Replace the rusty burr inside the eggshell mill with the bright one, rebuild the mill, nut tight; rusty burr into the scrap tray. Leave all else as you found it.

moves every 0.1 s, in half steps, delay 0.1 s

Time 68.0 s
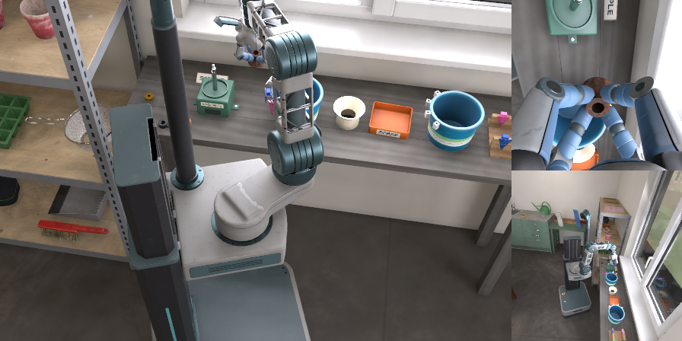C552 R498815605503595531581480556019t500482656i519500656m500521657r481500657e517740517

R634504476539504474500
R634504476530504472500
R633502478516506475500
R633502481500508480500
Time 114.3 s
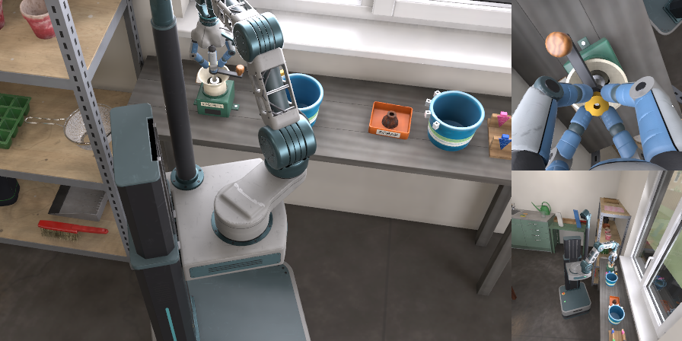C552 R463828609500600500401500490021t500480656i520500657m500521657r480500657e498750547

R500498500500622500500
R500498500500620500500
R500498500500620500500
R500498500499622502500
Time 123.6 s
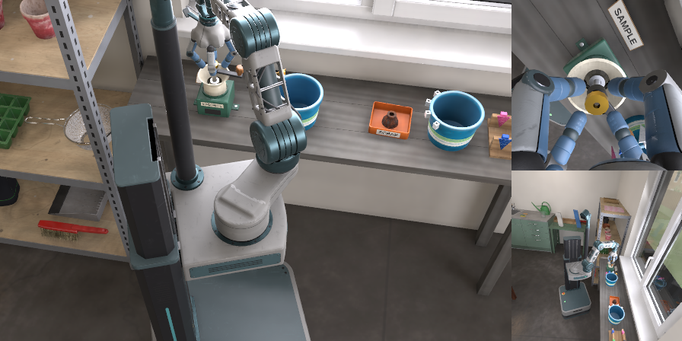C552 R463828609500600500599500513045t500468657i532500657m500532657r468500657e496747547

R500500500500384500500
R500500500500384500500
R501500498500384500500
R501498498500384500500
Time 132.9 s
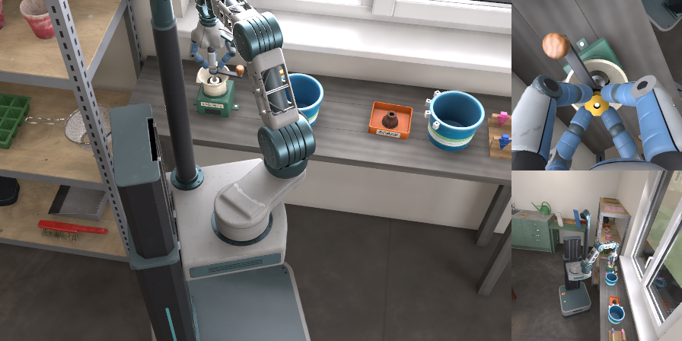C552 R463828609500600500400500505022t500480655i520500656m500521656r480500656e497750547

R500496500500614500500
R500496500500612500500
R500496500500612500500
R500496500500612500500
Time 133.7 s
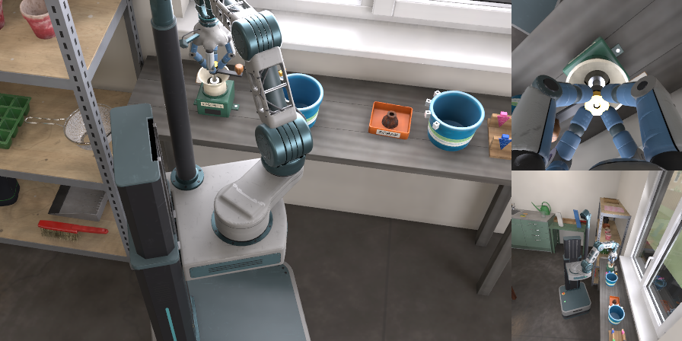C552 R463828609500600500514500599022t500480655i520500656m500521656r480500656e497749547

R500494500500612500500
R500494500500614500500
R500494500502614501500
R500494500502612501500
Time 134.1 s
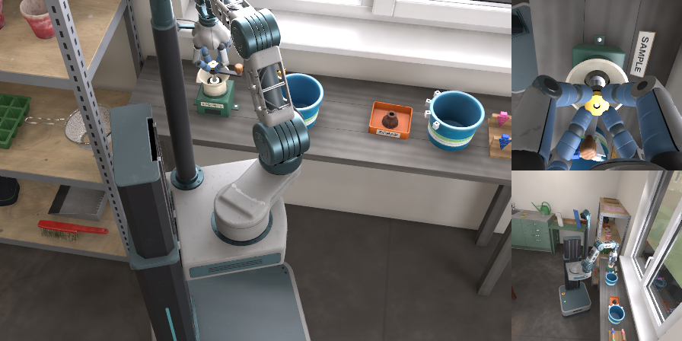C552 R463828609500600500582500557022t500480655i520500656m500521656r479500656e496748547

R500494500500612500500
R500494500500614500500e502504501
R500494500500614500500
R501494498502604501500
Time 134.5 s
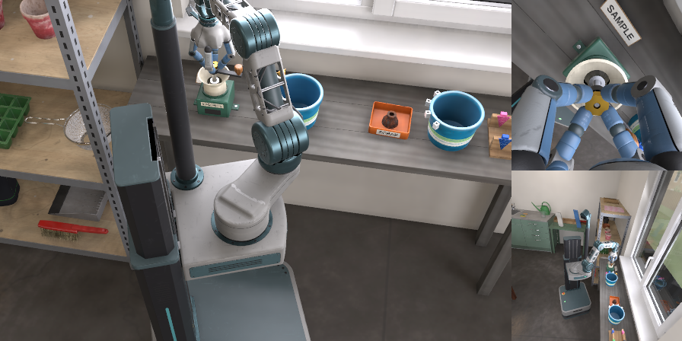C552 R463828609500600500598500480022t500480655i520500656m500521656r479500656e496748547

R500494500500590500500
R501494498500572500500
R502494497500552500500t500527482m500452460r545500463
R501494498500528500500
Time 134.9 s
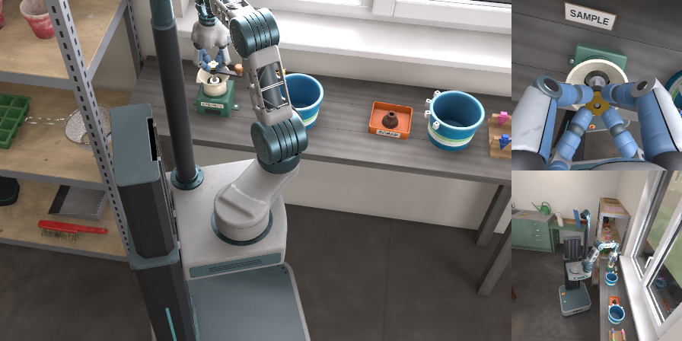C552 R463828610500600500571500430021t500481655i520500656m500521657r479500656e495747547

R501496498500512500500
hold
hold
hold
hold
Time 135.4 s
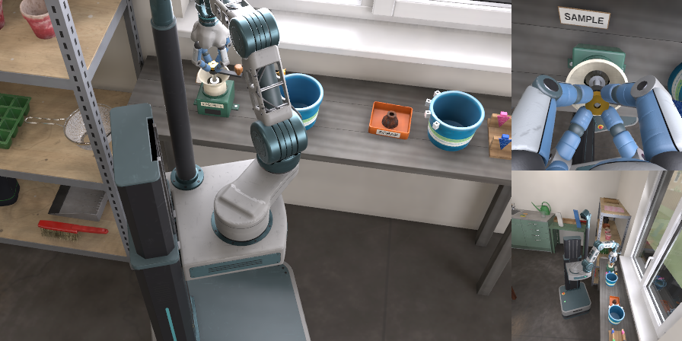C552 R463828609500600500566500425021t500480655i520500656m500521657r479500656e495747547

R502492497
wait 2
R502492497500508500500t500515492i475500485m500473484r526500485
R502492497500512500500t500501500i499500500m500501500r499500500
R501490498t500498500i502500500m500502500r498500500
R501486498t500497500i504500500m500504500r496500500
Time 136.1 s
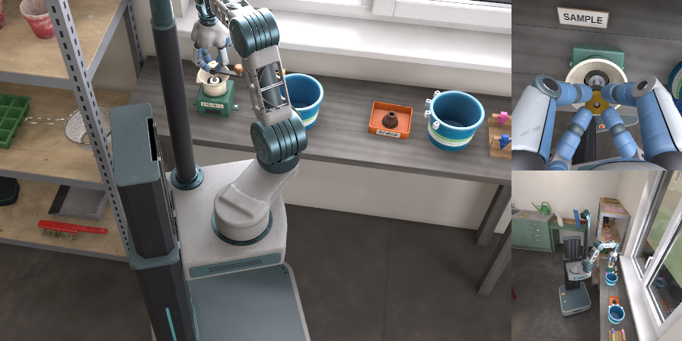C552 R463828609500600500564500423024t500479656i521500656m500522657r478500657e495747547

R501474498t500490500i511500500m500511500r489500500
R498460499503500502500t500496501i504500500m500504500r497500500
R499436502518494503500t500487501i513500500m500513500r488500500
R500416503534486505500t500477501i522500500m500522500r478500500
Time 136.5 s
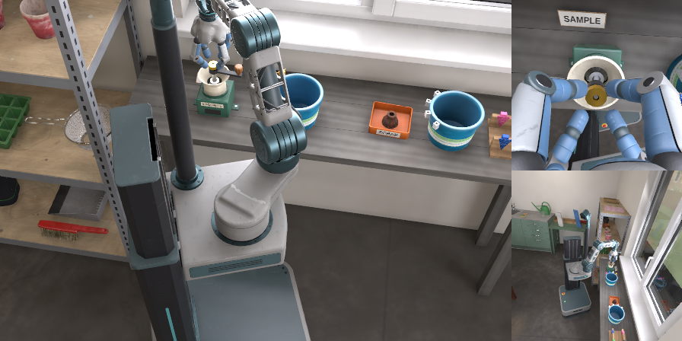C552 R463824609500600500563500422038t500472656i528500657m500529657r471500657e496746545

R499408502551478505500t500467501i533500501m500532501r467500501
R498410503562474503500t500464500i537500500m500537500r463500500
R500412503564474500500t500463500i539500500m500538500r462500500
R502420504558478498500t500472500i531500500m500532499r468500499
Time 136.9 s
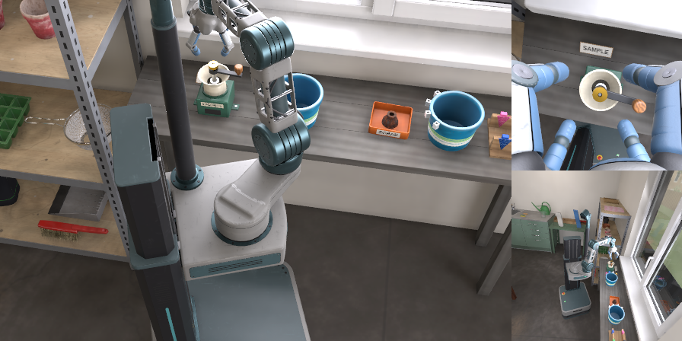C552 R463804611493594534572528437105t500437658i560500658m500560658r440500658e504740528

R499440504538486498500t500484500i521500499m500521499r479500499
R498460503521494498500t500493499
R498480503508498499500
hold
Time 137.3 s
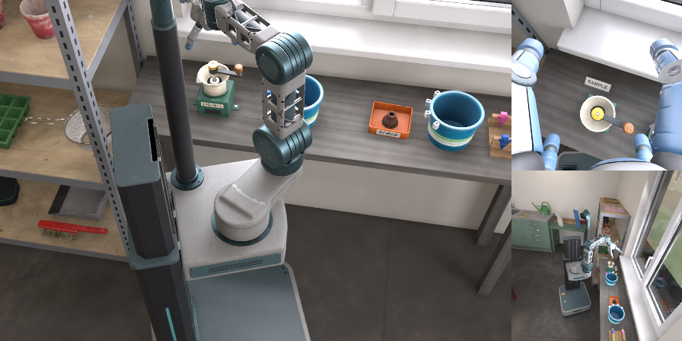C552 R463790613489579560579544457160t500408658i592500658m500593658r407500658e512739517

R500500500500500500500
hold
hold
hold
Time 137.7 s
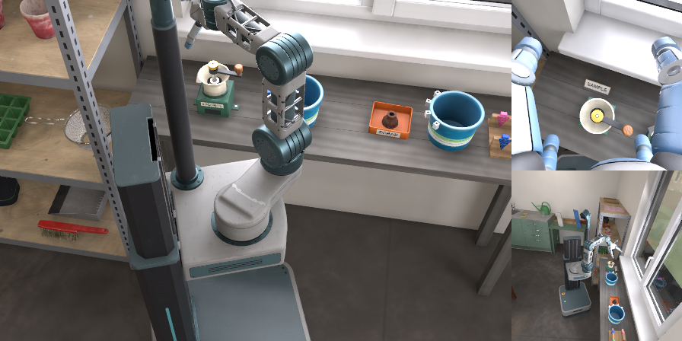C552 R463789613489579561579544457160t500407657i594500657m500594658r407500657e512739517

hold
hold
hold
hold
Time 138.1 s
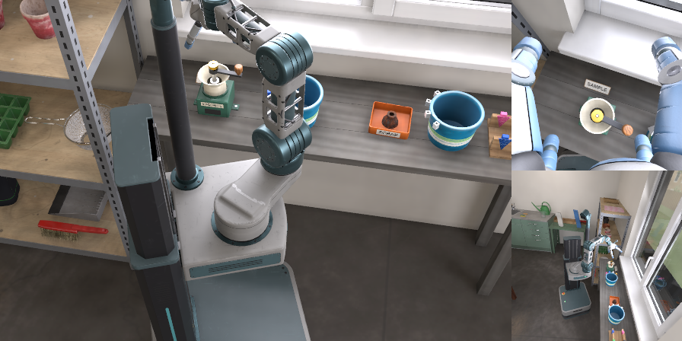C552 R463789613489579560579544457160t500407657i594500657m500594658r407500657e512739517

done
